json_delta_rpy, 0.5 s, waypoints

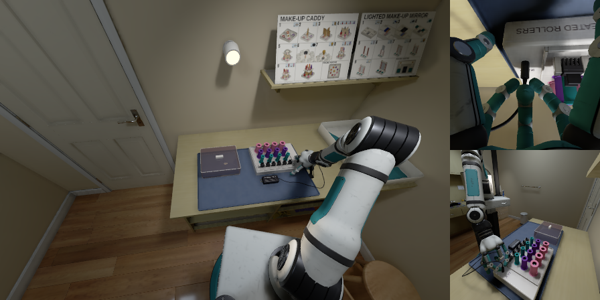R 680 -191 89, 58 8 -81, 54 71 46, 57, tips 0 -73 147, 108 -35 132, 9 12 146, 12 -17 99, -16 -6 146. Base. Camera 20 198 869, 64 10 -76, 16 -99 0

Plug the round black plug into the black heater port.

{"arm": {"position": {"x": -18.3, "y": -2.2, "z": 52.2}, "grip": 0.35, "thumb": {"thumb_x": 0.0, "thumb_y": 0.4, "thumb_z": -0.1}, "index": {"index_x": -0.5, "index_y": 0.3, "index_z": 0.6}, "middle": {"middle_x": 0.0, "middle_y": -0.8, "middle_z": -0.6}, "ring": {"ring_x": 0.0, "ring_y": 0.1, "ring_z": 0.0}, "little": {"little_x": -0.7, "little_y": -0.3, "little_z": -0.2}}}
